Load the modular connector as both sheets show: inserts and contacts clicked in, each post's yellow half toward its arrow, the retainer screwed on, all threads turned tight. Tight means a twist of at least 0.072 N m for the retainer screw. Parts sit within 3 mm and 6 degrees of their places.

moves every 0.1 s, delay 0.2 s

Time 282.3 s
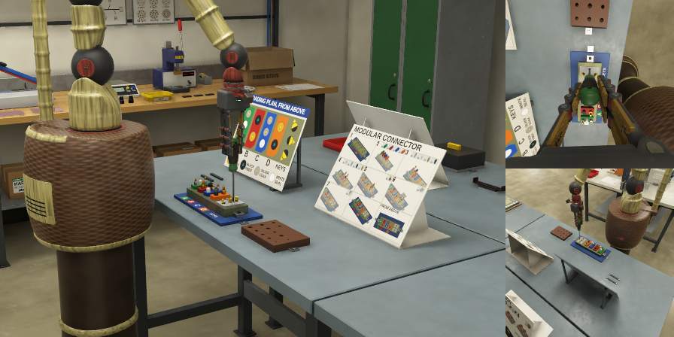C515 R486627777499600500418499443031e420476784

R499501500500559499500
R499501500500561499500
R499501500500561499500
R499501500500561499500
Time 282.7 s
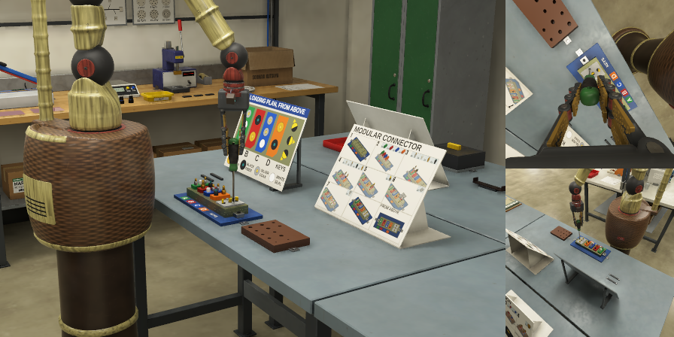C515 R486627777499600500401499513031e420476784

R499501499500561499500
R499501499500561499500
R498501499500560499500
R498501500499560499500
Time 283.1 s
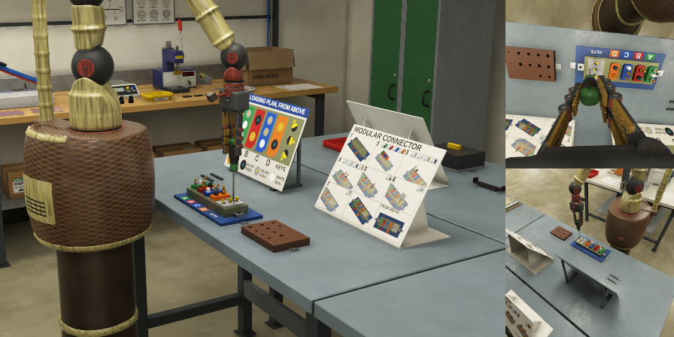C515 R486627777500600500445500584031e421476784

R498501500499561499500
R498502499500561499500
R498502499500561499500
R498502499500561499500
